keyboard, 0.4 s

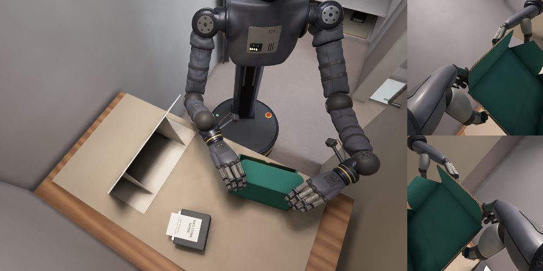R 59 747 224, 24 74 -62, 37 -67 -65, 68, tips 14 5 124, 21 88 125, 4 88 126, -13 88 122, -28 90 109. L 241 747 160, -58 74 -34, 69 67 28, 68, tips 14 -5 124, 21 -88 126, 4 -88 125, -12 -88 122, -27 -87 110. Base. Camera 1782, -6 89 46, 100 7 0

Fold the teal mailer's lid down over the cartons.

R> d13 f8 w11 k3 q2 x2 thumb 0 1 0 L> a4 f7 w16 k2 e2 j1 x1
